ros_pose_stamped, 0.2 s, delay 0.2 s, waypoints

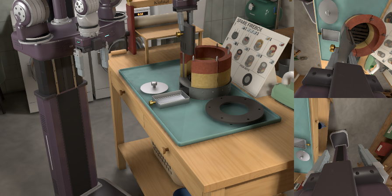R 327 -124 304, 0 0 -100, 0 -100 0, 94. L 301 401 327, 9 -4 -100, 42 91 0, 31. Base. Camera 1361 -828 792, -66 61 -45, 69 72 -4
right_pose: {position: {x: 0.3270, y: -0.1240, z: 0.3036}, orientation: {x: 1.000, y: 0.000, z: -0.001, w: 0.001}}
right_gripper: {position: 0.0940}
left_pose: {position: {x: 0.3011, y: 0.4007, z: 0.3271}, orientation: {x: 0.215, y: 0.975, z: -0.008, w: 0.048}}
left_gripper: {position: 0.0312}
base: {forward: 0.0000, left: 0.0000, turn_left: 0.000}

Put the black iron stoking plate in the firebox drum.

right_pose: {position: {x: 0.3269, y: -0.1247, z: 0.3035}, orientation: {x: 1.000, y: 0.000, z: -0.001, w: 0.000}}
left_pose: {position: {x: 0.3002, y: 0.4002, z: 0.3126}, orientation: {x: 0.215, y: 0.976, z: -0.009, w: 0.044}}
left_gripper: {position: 0.0000}
base: {forward: -0.0003, left: -0.0003, turn_left: -0.001}
